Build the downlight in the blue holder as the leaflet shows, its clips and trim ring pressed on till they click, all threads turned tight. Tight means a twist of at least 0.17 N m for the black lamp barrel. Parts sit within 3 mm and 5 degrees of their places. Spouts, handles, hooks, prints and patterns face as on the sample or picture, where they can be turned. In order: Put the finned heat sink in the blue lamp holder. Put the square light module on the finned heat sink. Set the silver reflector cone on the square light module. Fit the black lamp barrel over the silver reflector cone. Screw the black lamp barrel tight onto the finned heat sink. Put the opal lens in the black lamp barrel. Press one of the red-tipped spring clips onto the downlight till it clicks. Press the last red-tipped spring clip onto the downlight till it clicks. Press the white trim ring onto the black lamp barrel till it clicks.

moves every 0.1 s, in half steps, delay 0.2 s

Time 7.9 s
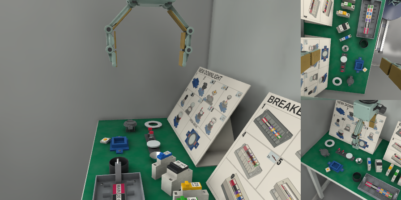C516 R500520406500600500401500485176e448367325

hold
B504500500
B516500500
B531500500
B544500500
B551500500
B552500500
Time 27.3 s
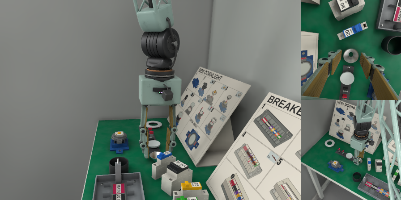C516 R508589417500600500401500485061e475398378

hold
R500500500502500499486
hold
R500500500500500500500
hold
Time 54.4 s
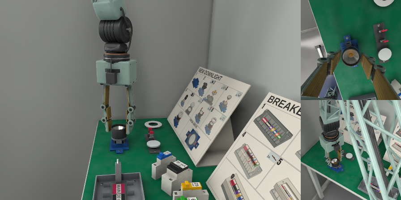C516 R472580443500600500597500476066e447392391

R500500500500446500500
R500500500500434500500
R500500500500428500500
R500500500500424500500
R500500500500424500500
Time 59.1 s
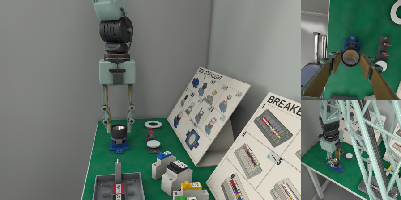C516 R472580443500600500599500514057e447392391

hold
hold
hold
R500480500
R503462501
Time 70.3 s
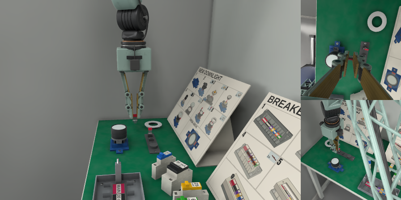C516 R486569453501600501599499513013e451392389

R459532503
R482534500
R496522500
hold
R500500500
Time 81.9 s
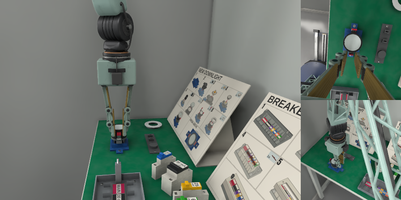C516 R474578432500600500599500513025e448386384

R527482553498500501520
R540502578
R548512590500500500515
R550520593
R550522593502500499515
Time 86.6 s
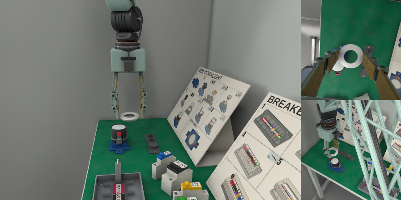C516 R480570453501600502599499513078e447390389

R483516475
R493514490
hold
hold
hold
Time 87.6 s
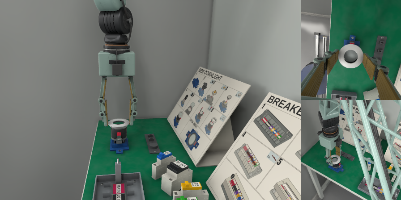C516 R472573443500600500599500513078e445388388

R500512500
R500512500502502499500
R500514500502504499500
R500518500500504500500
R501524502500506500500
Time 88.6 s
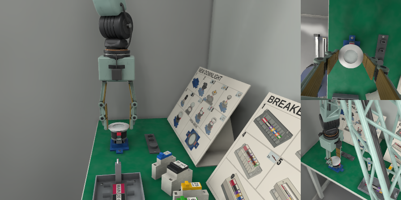C516 R472576443500600500600500509078e446390390

R500512500500508500500
R500506500500508500500
R500502500500506500512
R501500502
hold
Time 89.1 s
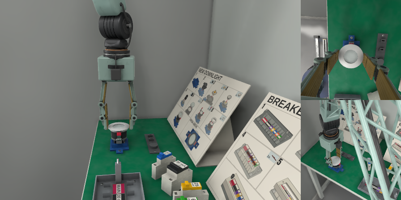C516 R472576443500600500600500505078e446390389

hold
hold
hold
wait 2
R500484500
R500468500
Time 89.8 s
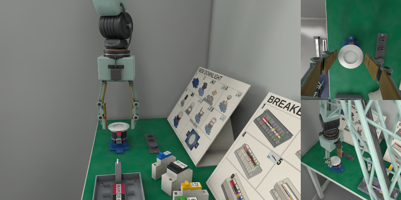C516 R472576443500600500600500504090e446390389

R499448498
R500438500
R500432500
R500436500
R500450500
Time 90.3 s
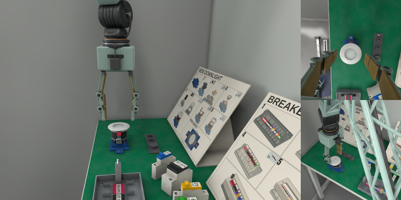C516 R472566443500600501600500504090e443383383

R500464500
R500484500
hold
hold
hold
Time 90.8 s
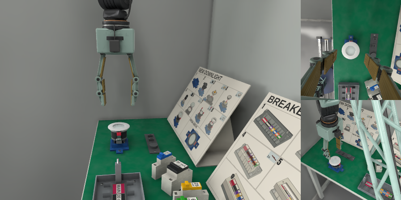C516 R472554443500600501600500504090e440377377

hold
hold
hold
hold
hold
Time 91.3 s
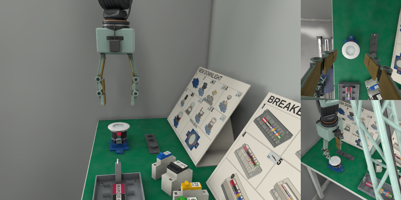C516 R472554443500600500600500504090e440377377

hold
hold
hold
hold
hold
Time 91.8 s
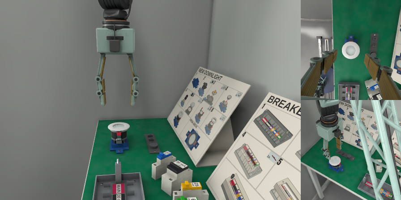C516 R472554443500600500600500504090e440377377

done
